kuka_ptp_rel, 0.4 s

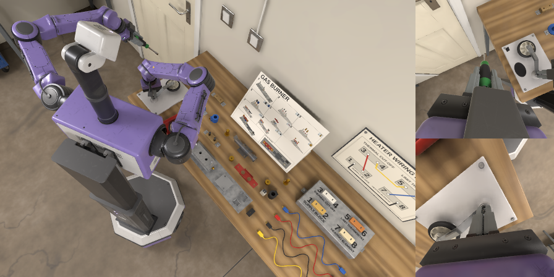R joints 99 -2 62 86 82 74 -158, 423 84 51, 0 0 -100, -65 76 0, 7. L joints 120 58 53 98 102 51 131, 602 239 212, 40 -42 -82, -85 -50 -16, 25. Torso joints 819. Base. Camera -275 -451 1250, 44 12 -89, 40 -92 7

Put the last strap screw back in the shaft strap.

R: PTP_REL {A1 0.00, A2 -0.11, A3 0.04, A4 -0.17, A5 0.03, A6 0.07, A7 -0.09}
R: GRIP(3.9)
L: PTP_REL {A1 0.06, A2 0.08, A3 -0.03, A4 0.11, A5 -0.06, A6 -0.01, A7 0.05}
L: GRIP(9.0)
